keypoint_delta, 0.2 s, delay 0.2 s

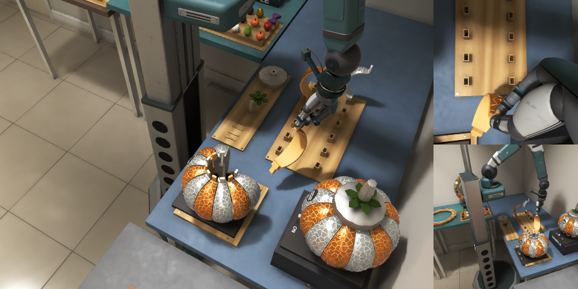R 222 765 655, -60 78 -16, 73 62 28, 0, tips 16 39 124, 17 55 126, 7 45 62. Base. Camera 978, 0 79 61, 100 0 0

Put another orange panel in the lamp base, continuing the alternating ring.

R469505423500506546511509531t501509497i502489496m500500500
